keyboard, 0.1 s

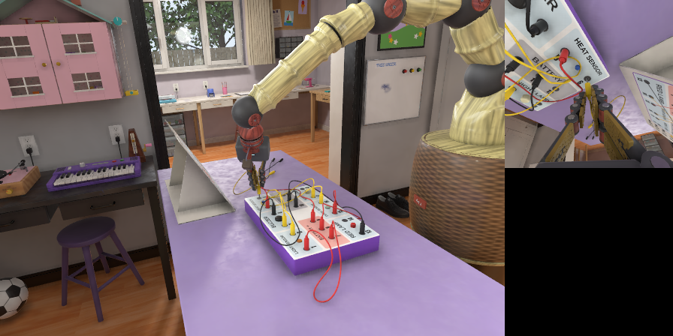R -6 384 928, 5 89 45, -98 -3 17, 10. Base. Camera 490, -2 34 94, 100 6 0

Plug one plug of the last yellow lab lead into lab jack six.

> d1 f2 x8
